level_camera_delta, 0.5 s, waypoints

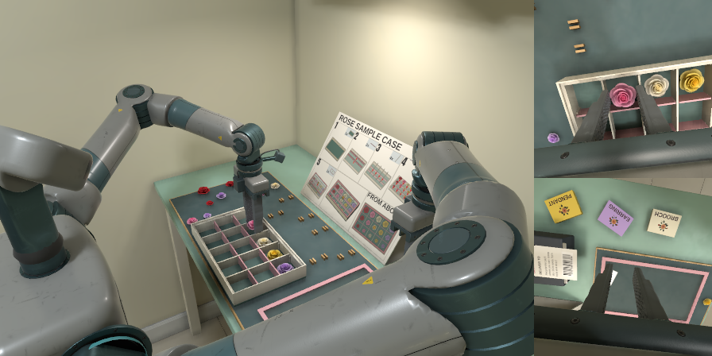R 264 554 583, 0 100 0, -89 0 -46, 34. L -68 670 933, 0 100 0, 45 0 -89, 43. Base. Camera 727, -2 49 87, 100 5 0

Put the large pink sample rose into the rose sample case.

R500500500 L500500500500500500510 B500500500
